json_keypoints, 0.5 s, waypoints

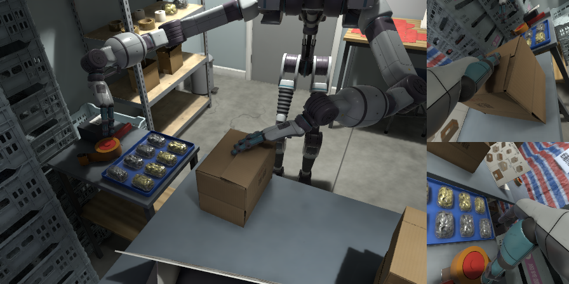R 769 -743 181, 17 -13 -98, 75 66 5, 119, tips 21 -13 152, 30 130 154, 6 130 155. L 803 -68 152, 18 -16 -97, -33 92 -22, 35, tips 73 -128 91, 38 -177 119, 6 -190 125. Base. Camera 1673 34 913, -74 -26 -62, -29 96 -5
{"right": {"points": [748.3, -727.9, 298.0, 717.1, -789.1, 177.5, 821.2, -697.3, 184.1], "thumb": [21.2, -13.4, 151.9], "index": [29.9, 129.6, 153.6], "middle": [5.7, 130.5, 154.8]}, "left": {"points": [781.4, -48.1, 268.0, 794.1, -42.4, 145.7, 812.6, -93.2, 157.8], "thumb": [73.2, -127.9, 91.5], "index": [37.6, -177.3, 118.5], "middle": [6.3, -189.9, 125.3]}, "base": [0.0, 0.0, 0.000]}

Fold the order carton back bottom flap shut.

{"right": {"points": [740.5, -768.3, 289.1, 714.8, -840.3, 173.4, 811.5, -740.4, 173.3], "thumb": [21.4, -13.1, 151.9], "index": [29.9, 129.3, 153.7], "middle": [5.7, 130.0, 154.8]}, "left": {"points": [782.9, -48.9, 264.3, 794.9, -42.5, 142.3, 812.7, -90.8, 152.8], "thumb": [72.2, -127.6, 91.6], "index": [37.5, -175.4, 121.4], "middle": [5.2, -185.6, 130.1]}, "base": [0.2, -0.1, 0.000]}
